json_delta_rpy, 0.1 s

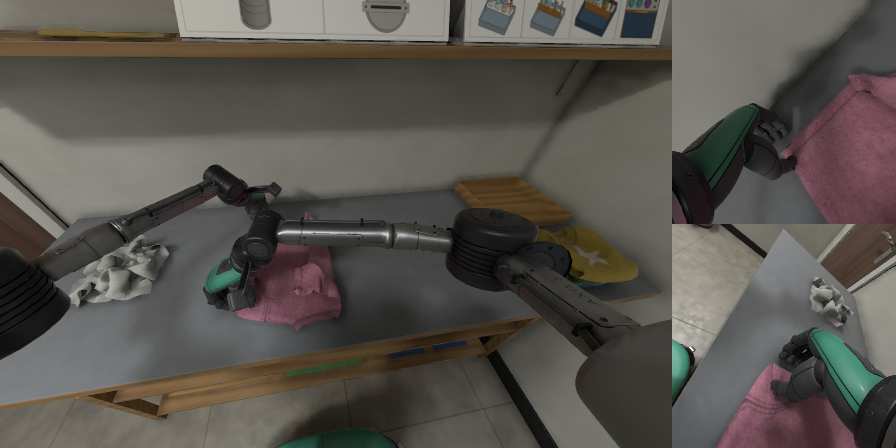R 417 149 824, -1 -6 -100, 16 99 -6, 35, tips 15 22 124, 21 72 125, 4 72 125, -12 72 122, -27 74 109. L 688 129 817, -4 2 -100, -99 15 4, 35, tips 15 -22 124, 21 -72 125, 4 -72 125, -13 -72 121, -28 -74 109. Base. Head -9 34. Camera 151 -13 1281, 72 -12 -68, -15 -99 2

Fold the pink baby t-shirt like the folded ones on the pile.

{"right": {"position": {"x": 0.2, "y": -0.1, "z": -0.7}}, "left": {"position": {"x": -0.4, "y": 0.3, "z": -0.8}}}
